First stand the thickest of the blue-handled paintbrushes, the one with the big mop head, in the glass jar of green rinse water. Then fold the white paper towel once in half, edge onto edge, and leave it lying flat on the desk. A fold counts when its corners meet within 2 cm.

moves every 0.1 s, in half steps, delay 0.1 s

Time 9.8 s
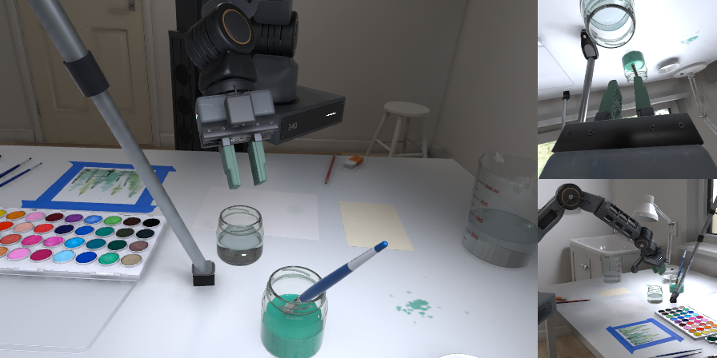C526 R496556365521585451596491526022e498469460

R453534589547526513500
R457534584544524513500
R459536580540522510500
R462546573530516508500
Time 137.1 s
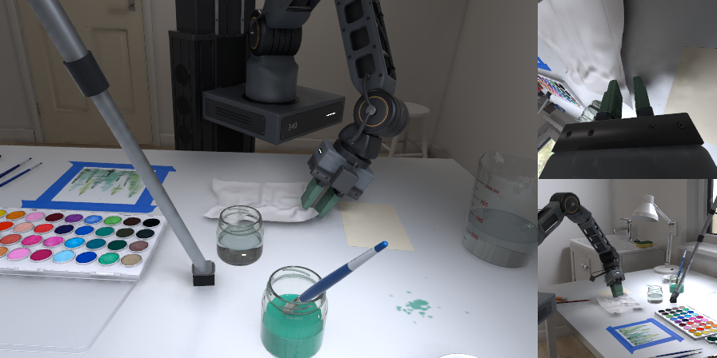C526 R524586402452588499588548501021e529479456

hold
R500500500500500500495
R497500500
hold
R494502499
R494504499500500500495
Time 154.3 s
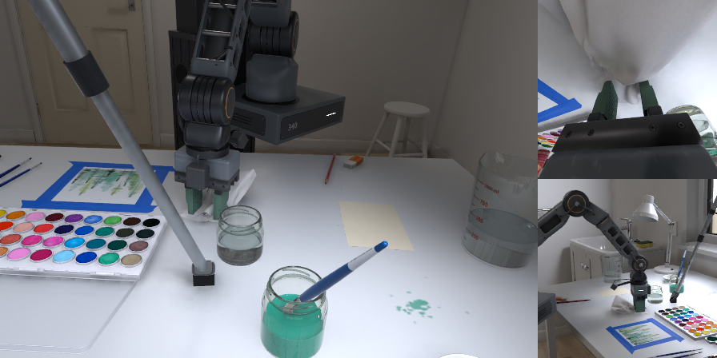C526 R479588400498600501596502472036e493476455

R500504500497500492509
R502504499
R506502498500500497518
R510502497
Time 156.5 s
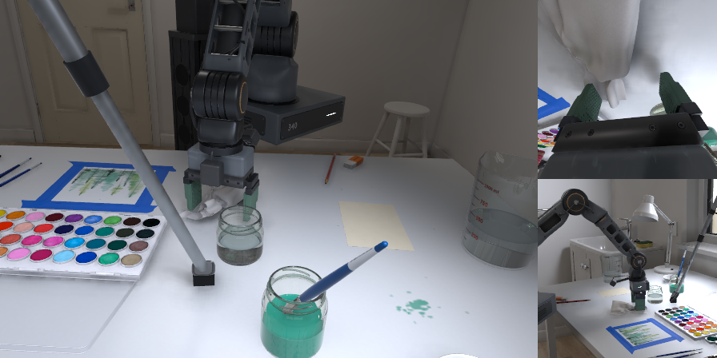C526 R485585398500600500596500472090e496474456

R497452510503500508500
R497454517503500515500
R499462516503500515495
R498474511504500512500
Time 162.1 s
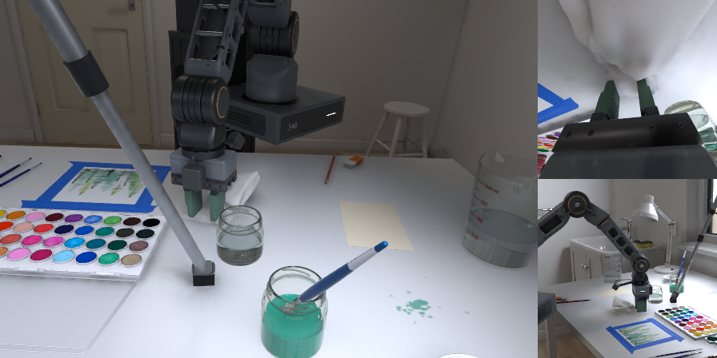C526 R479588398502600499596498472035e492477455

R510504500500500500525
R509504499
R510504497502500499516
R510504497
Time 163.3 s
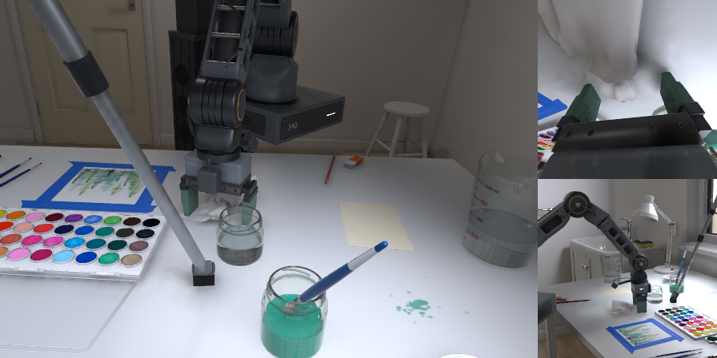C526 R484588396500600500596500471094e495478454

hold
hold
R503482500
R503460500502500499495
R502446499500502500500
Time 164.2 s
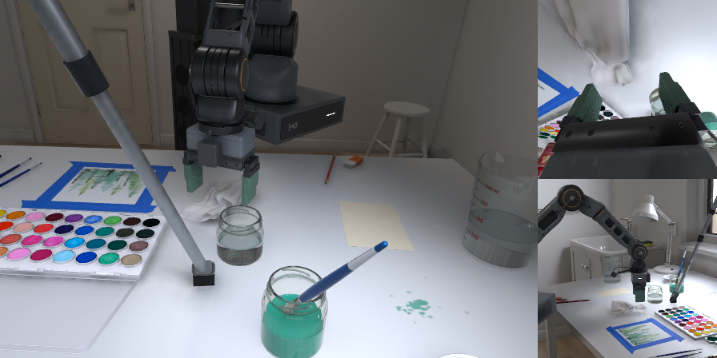C526 R485577397500600500592500461085e497471459

R505494504500554500495
R506494505500558500500
R508494507500560500495
R506492508500560500500
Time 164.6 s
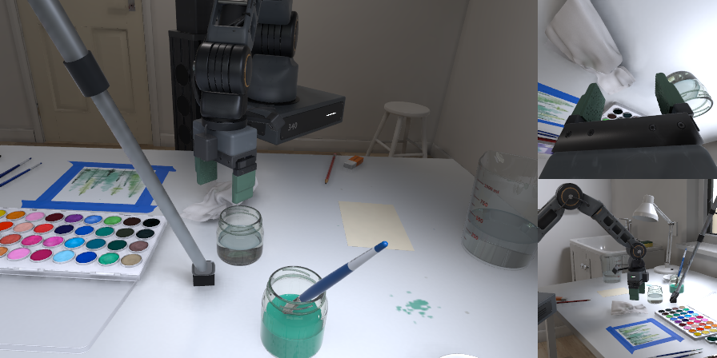C526 R486575398500600500569500428075e497470460

R505492506500560500495
R506492505502560499500
R506494505502560499495
R508494507500560500500
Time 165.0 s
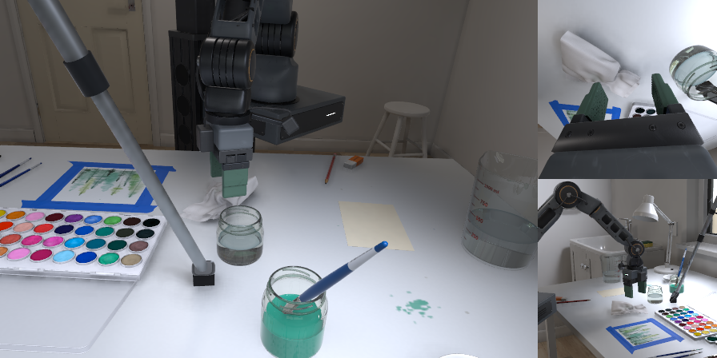C526 R488574399500600500530500404065e498468461

R506492508500560500495
R505492506500558500500
R506494505500554500495
R506494505500548500500
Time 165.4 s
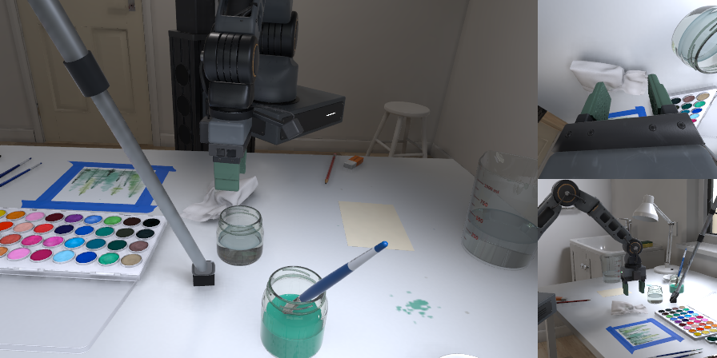C526 R489572401500600500485500401055e499467463

R505494504500542500495
R502496503500534500500
R502498503500526500495
R502498503500518500500
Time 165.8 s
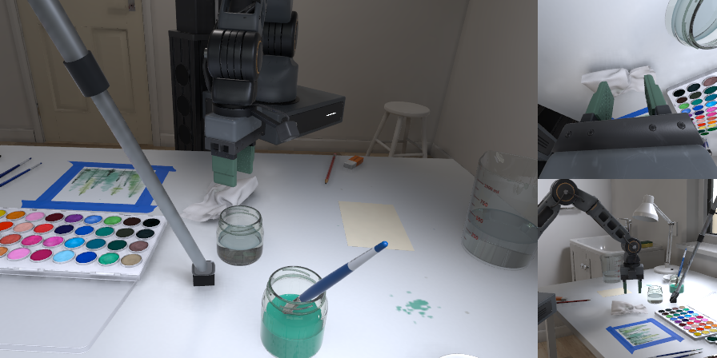C526 R490571401500600500457500410045e499466464

R501498502500512500495
R500498500500506500500
R500500500500502500495
hold
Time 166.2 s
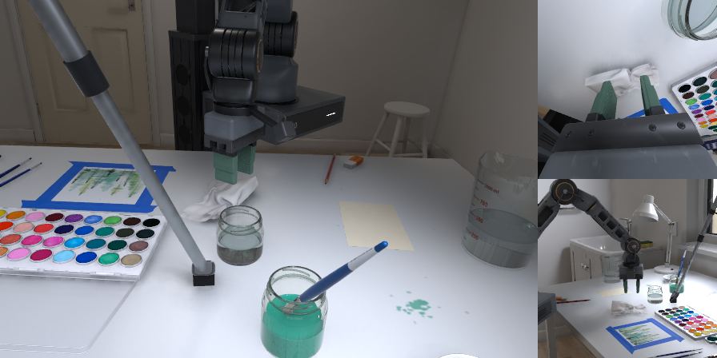C526 R490571402500600500450500413034e500465464

R500500500500500500495
hold
R500500500500500500495
hold
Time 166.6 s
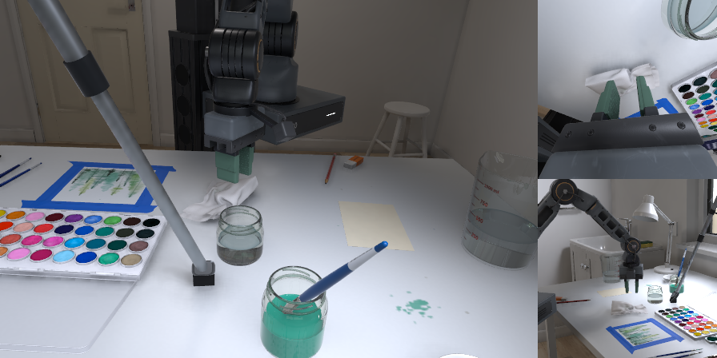C526 R490571402500600500450500414024e500465464

R500500500500500500495
hold
R500500500500500500495
hold
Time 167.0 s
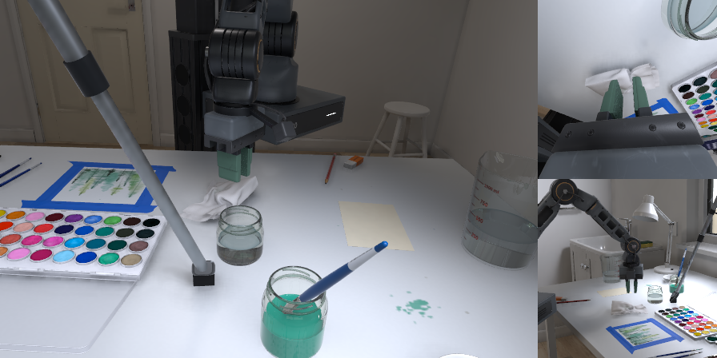C526 R490571402500600500450500414014e499465464

R500500500500500500496
hold
hold
R500500503496490498537
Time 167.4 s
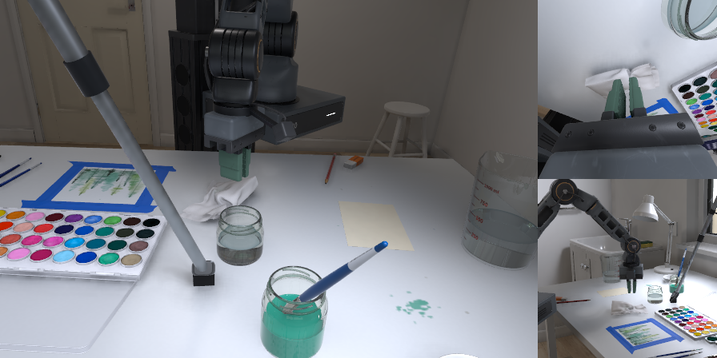C526 R490571402500600500450500414010e499465464

R499502508493478498500
R497504512490466497500
R496504515488456497500
R496504518486450495500
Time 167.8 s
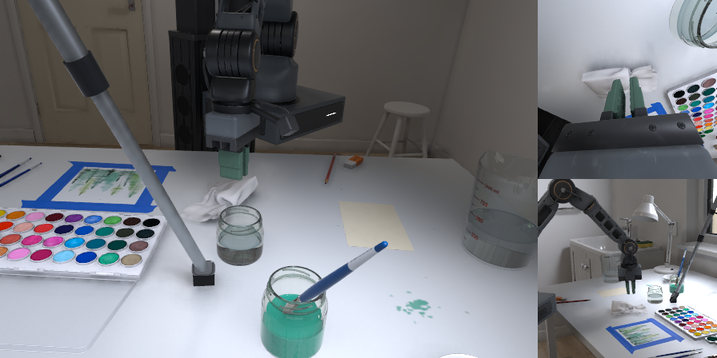C526 R490572404503600495468496405016e499464466

R497504520485446493500
R497506520485444493500
R495506521484444495500
R494506519484444495500
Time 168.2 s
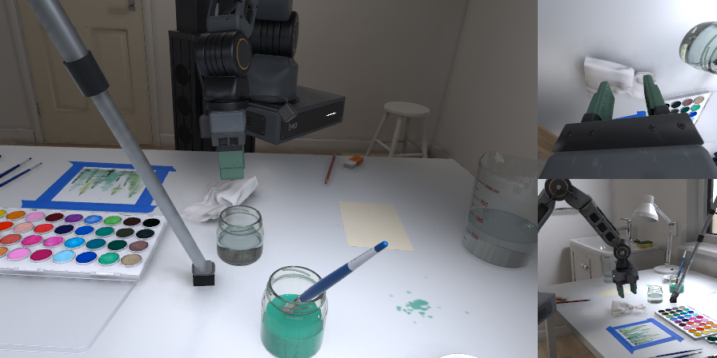C526 R489573409512598485512483402047e496461470

R495506521486444495500
R497506520486444495500
R497504520484444495500
R495506521484444495500
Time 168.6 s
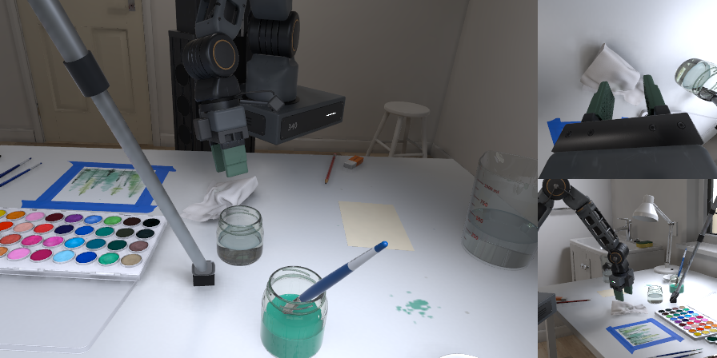C526 R489574412522596482545473415047e494460472

R495506521485444493500
R496506518486446495500
R496506518486448495500
R497504517486454495500
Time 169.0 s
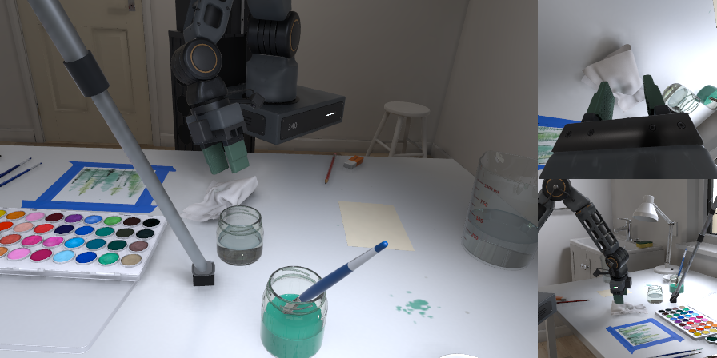C526 R488575417535592483576461448047e489461472

R498506514489462495500
R495516511493472498500
R495524506496482498500
R495530504497490500500
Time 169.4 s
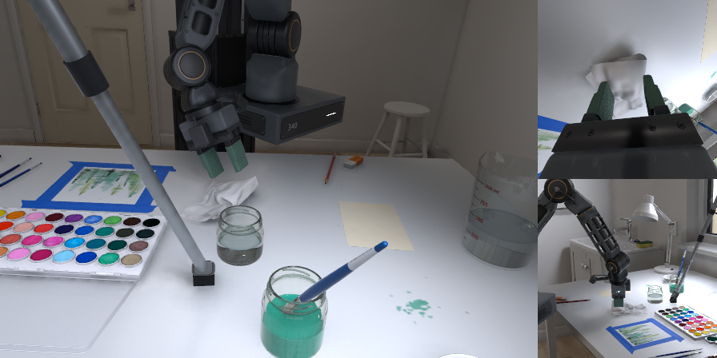C526 R487578419541590485584457467047e487463471

R496532501
R497528500
R500522500501500502507
R504514499505500514500
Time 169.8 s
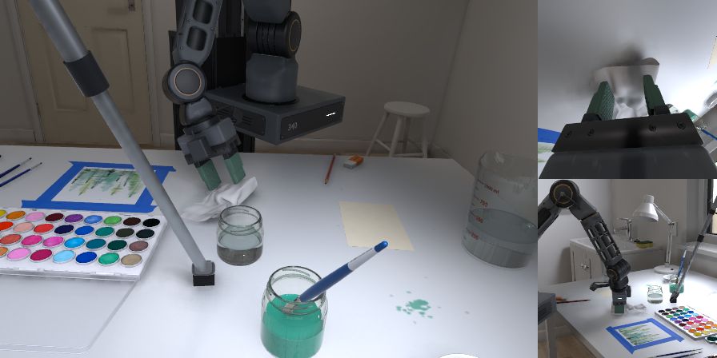C526 R486585420541590486585457470047e484467466

R509508499508500524514
R512510496510500527500
R510508497510502527520
R509510496509502526500
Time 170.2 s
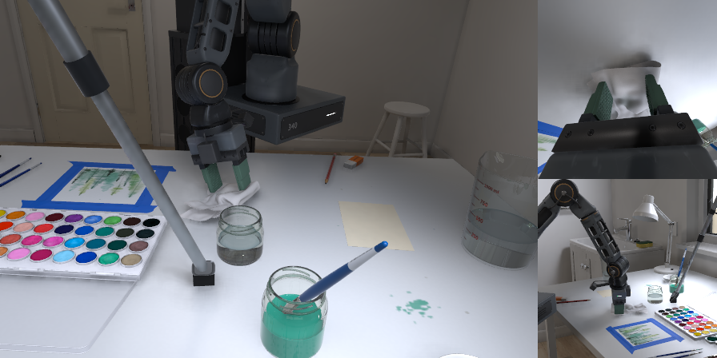C526 R488586419525596492591474467057e489466466

R509510496508500524512
R509510496505500521500
R508510497506500518507
R509508499505500514500
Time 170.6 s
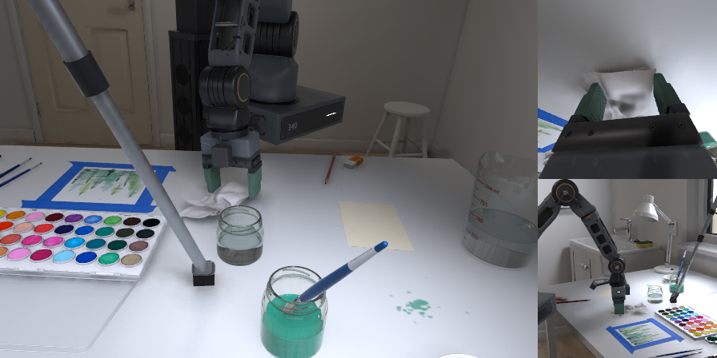C526 R490587418506600498594494466080e496467463

R509506499503500510507
R509504499
R508504497501500502507
R508502497
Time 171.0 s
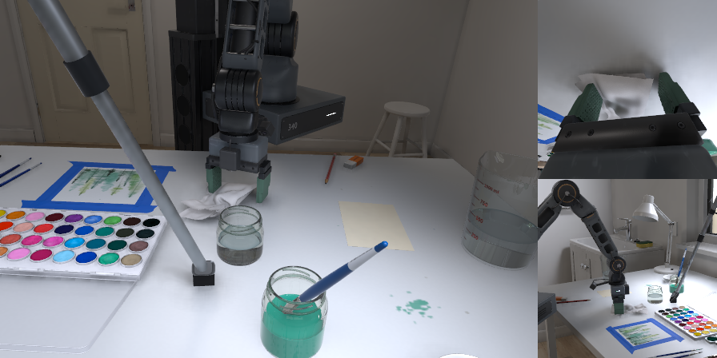C526 R491588418501600500594499466092e498467463

R506502498
R504502499
hold
hold
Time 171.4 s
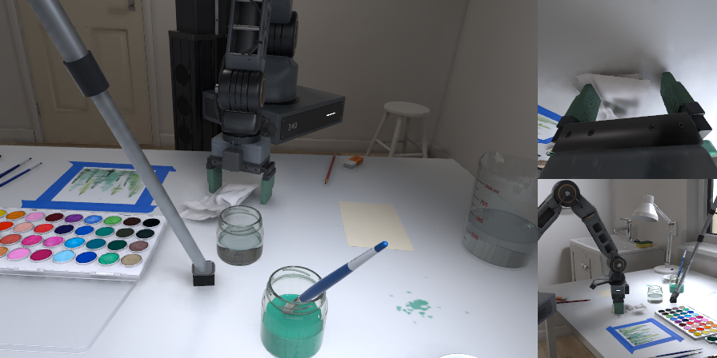C526 R492588417500600500594500466094e499467462

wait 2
R500480500
R502458499500500500495
R500446497
R501446492502500503500
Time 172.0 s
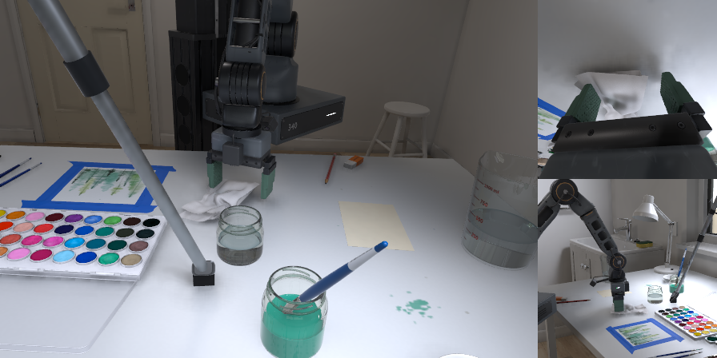C526 R492584417500600500594500466094e499465465

R502452476503500508500
R506460464504500512500
R504472465504500512500
R503480473504500509500
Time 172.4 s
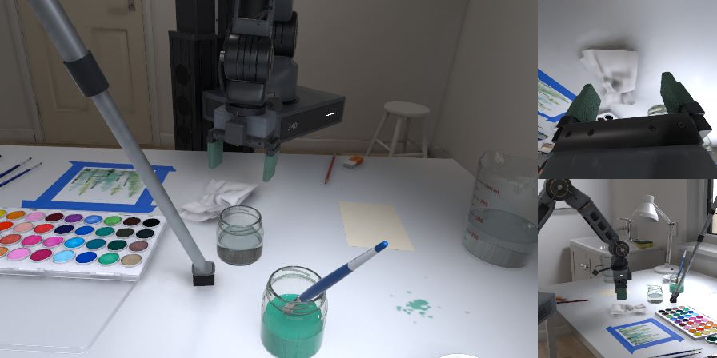C526 R493573413495600502594505466094e502462469

R501490487
R502496496501500502495
R500500500
R500500500500500500495
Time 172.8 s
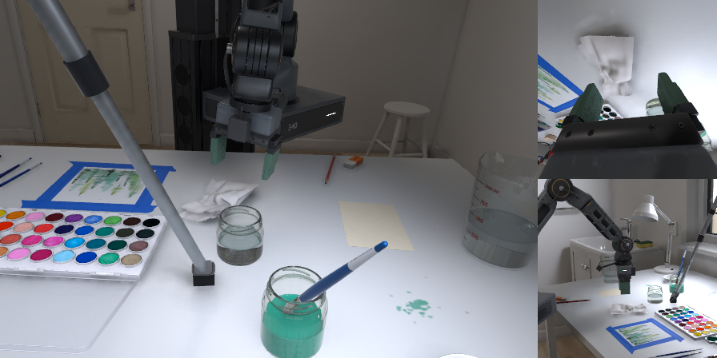C526 R493570409491599504594510466084e503462468

hold
R500500500499500498495
hold
R500500500500500500495
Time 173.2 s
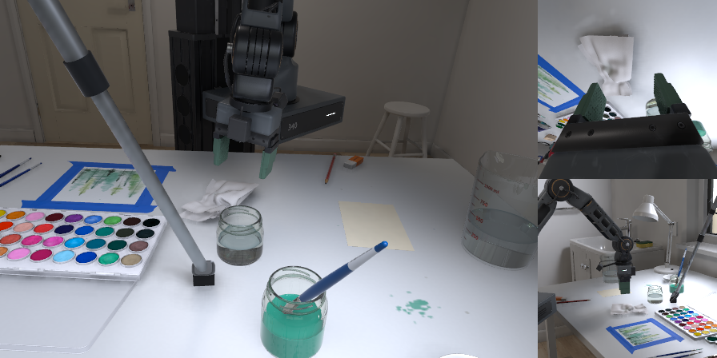C526 R493570409491600504594510466074e503462468

hold
R500500500500500500495
hold
R500500500500500500495
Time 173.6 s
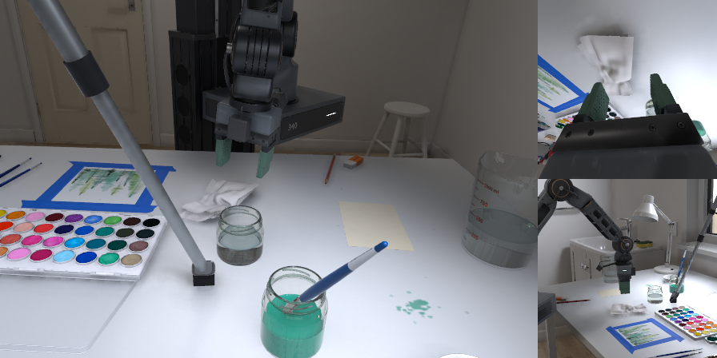C526 R493570409491600504594510466064e503462468

hold
R500500500500500500495
hold
R500500500500500500495
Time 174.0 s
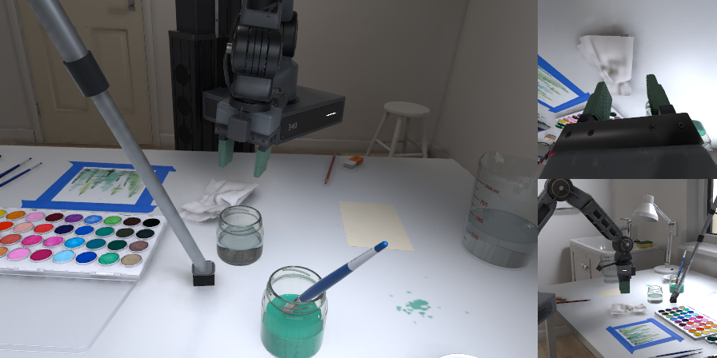C526 R493570409491600504594510466054e503462468

hold
hold
R499502498498510501495
R496504498497522500500
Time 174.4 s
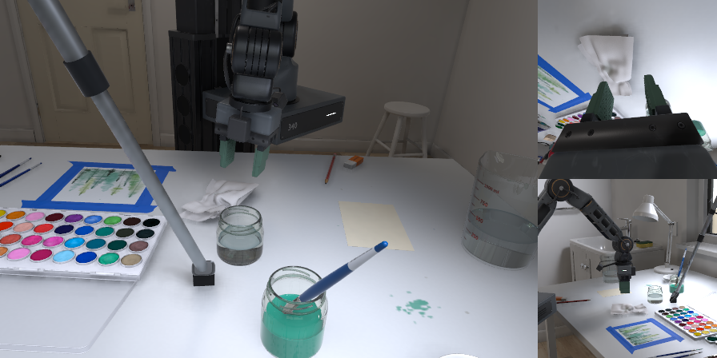C526 R493570409491600504593510465045e503462467

R495506496496534498495
R495508496496544498500
R494508495496554498495
R491510494495560496500
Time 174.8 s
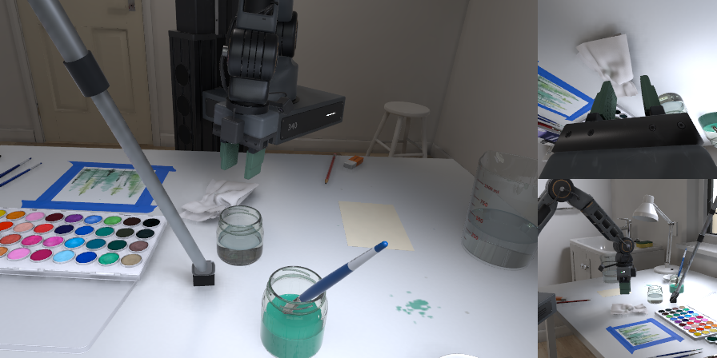C526 R492572408493600503583508445039e502463467

R491510494495560496496
R492510493493560498500
R492510493493562498500
R491512494495562496500
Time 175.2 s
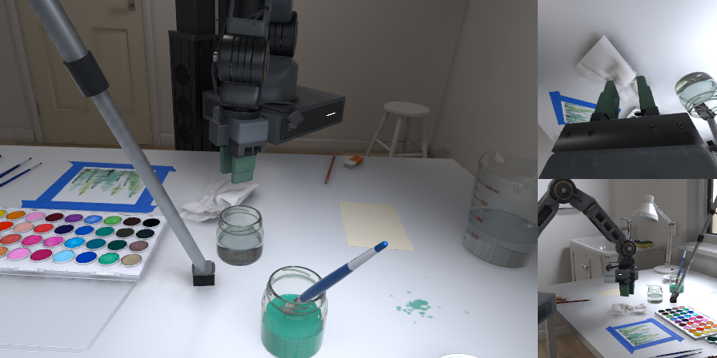C526 R490574407496600501545503411030e500465465

R491510494493562498500
R491510494493560498500
R494510495495556496500
R494510495495550496500
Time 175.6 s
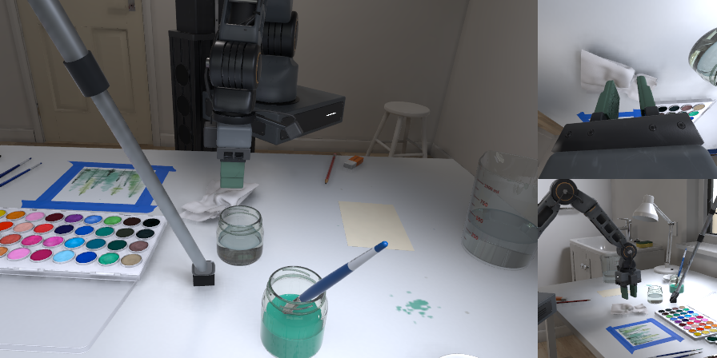C526 R488576406498600498505499400030e499465464

R495506496496542498500
R496506498497534500500
R496518498497524500500
R496530498499514498500
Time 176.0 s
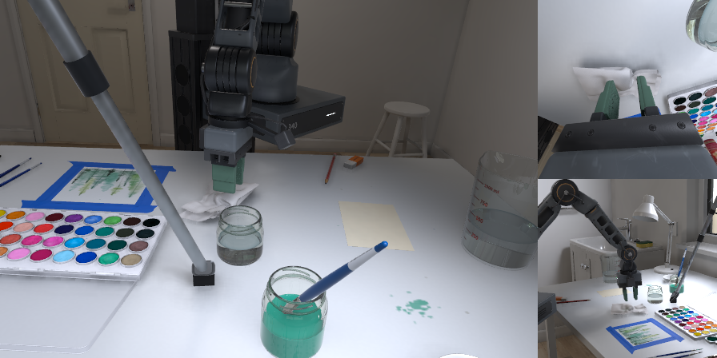C526 R487578405499600496472496404030e498466463

R497532500
R500530500
R501528502
R500522500498500501500
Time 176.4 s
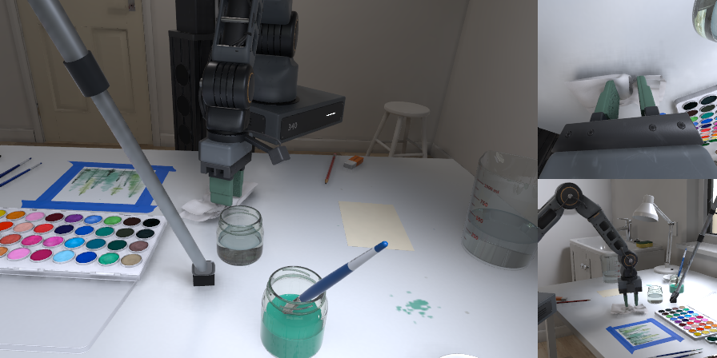C526 R487585405499600496466496406030e497470460

R500512500
R500504500500500500507
R498500497
R498500494502500499514
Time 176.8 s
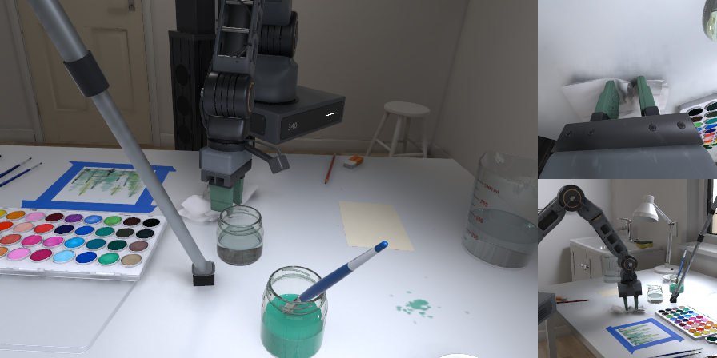C526 R487588405499600495466495406030e497472458

R497500492
R497500492502500499518
R498502494
R499502491501500502508
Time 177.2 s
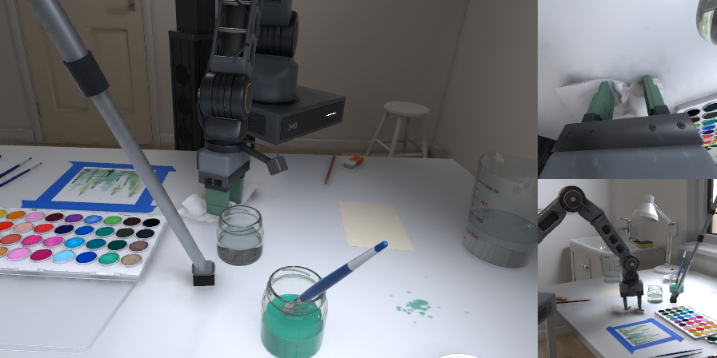C526 R486588403499600496466496406050e496473458

R499500491
R498500494502500499500
R499500496
hold
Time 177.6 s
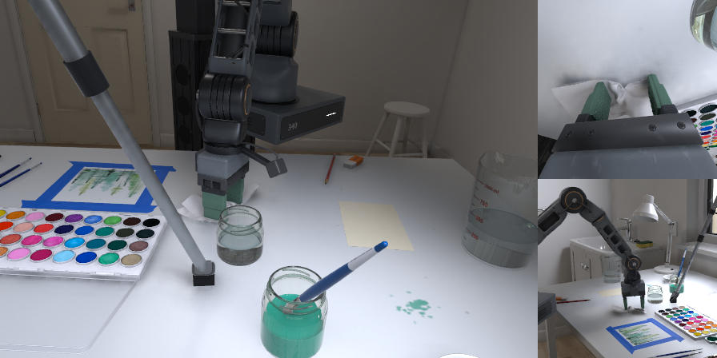C526 R485588402500600498466498406058e496474457

hold
hold
hold
R500480500
R500460500
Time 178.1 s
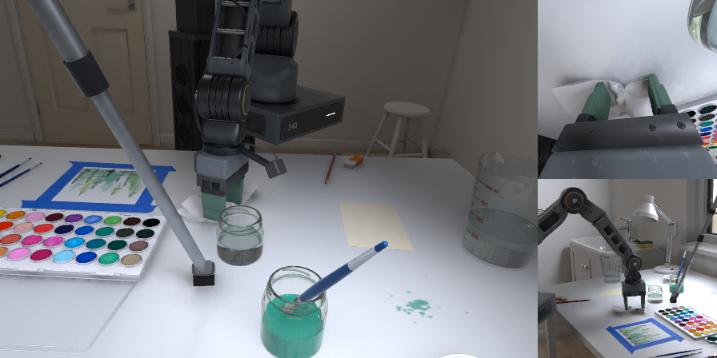C526 R486587402500600498466498406058e496473457

R498448501
R501446504
R505448514
R509452523
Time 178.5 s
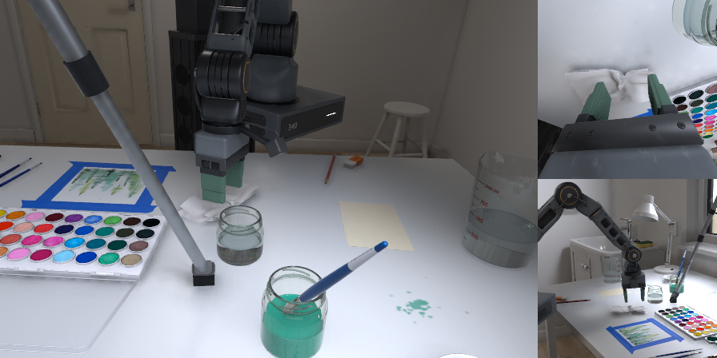C526 R486578402500600497466497406058e497468462

R508462521
R506474515
R503486508500500500500
hold
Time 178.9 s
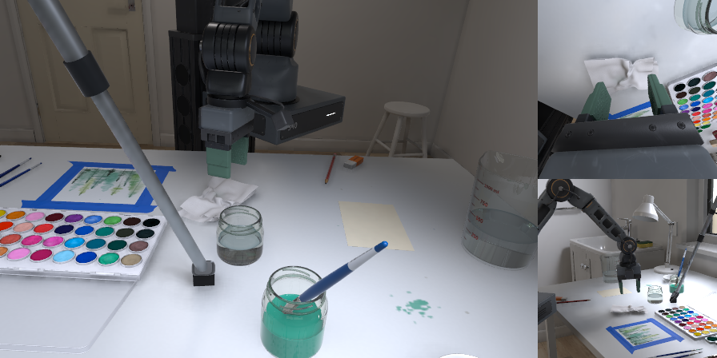C526 R487569406499600497466497406058e499462469

R500500500
hold
hold
R497478500500500500536
R493454500
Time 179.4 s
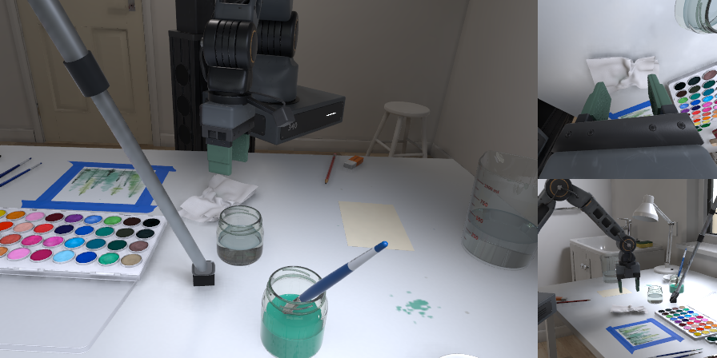C526 R487569406499600497466497406058e499462469

R491440501
R491440501
R493450500
R494466499
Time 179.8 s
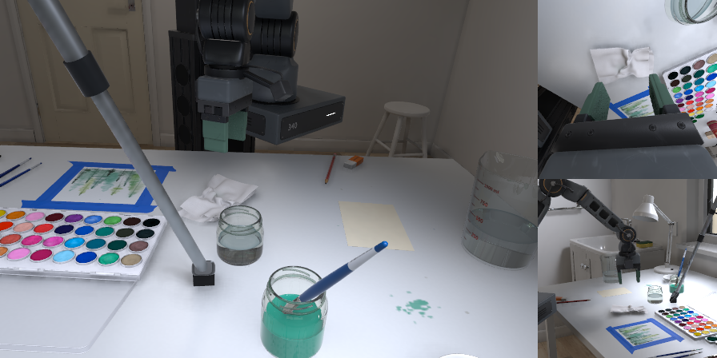C526 R486557407499600497466497406066e499457475

R497482500
hold
hold
hold
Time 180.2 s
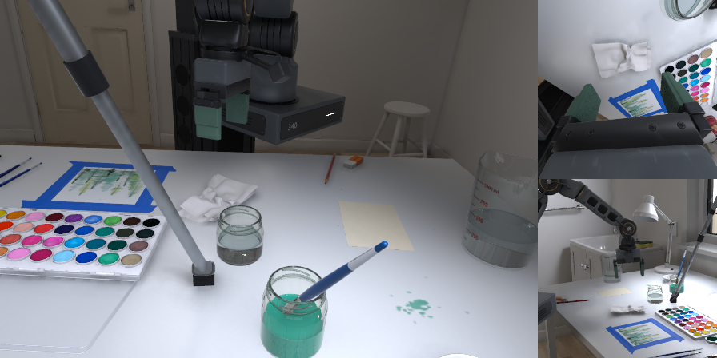C526 R485552407499600497466497406094e499456477

R490526507500500500495
R480554517502500499500
R475572523
R473578527503502500500
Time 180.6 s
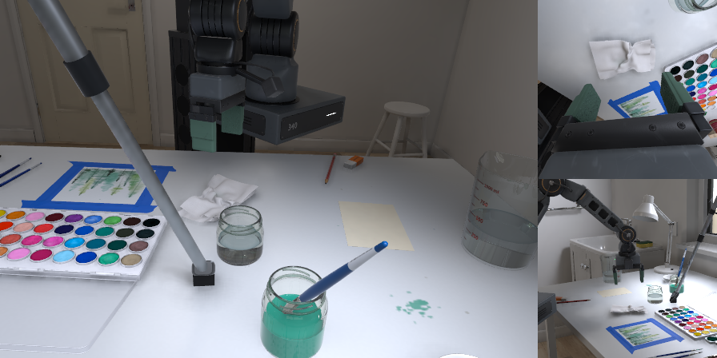C526 R482562410500600498466498406089e497458474

R471580528503502500495
R473576524
R481566519502500499500
R490554510
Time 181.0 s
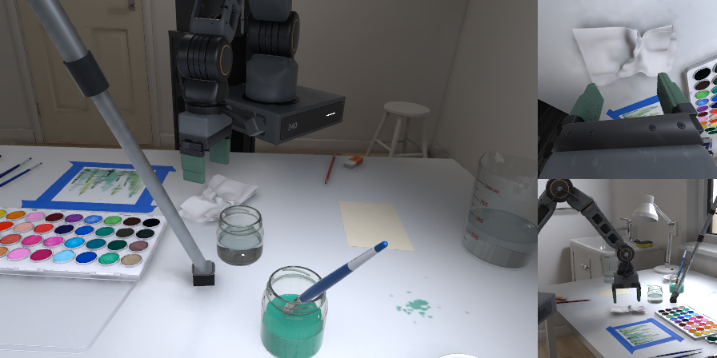C526 R476578415501600500465500406084e492464467

R495542504
R498532501
R500526500500500500497
R500522500500500500508
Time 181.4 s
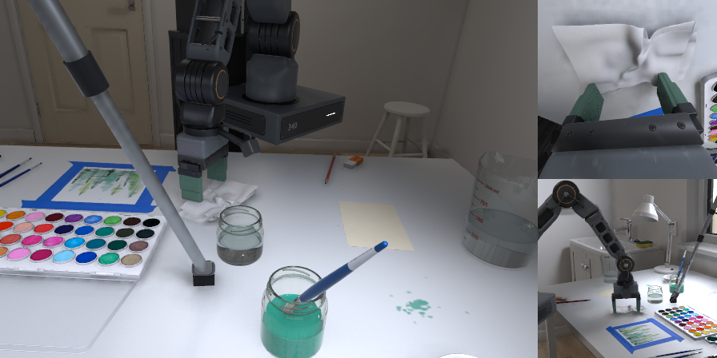C526 R476586416501600500465500406084e491468464

R500512500
R502504499498500501510
R500500497498500501505
R499500496500500500507
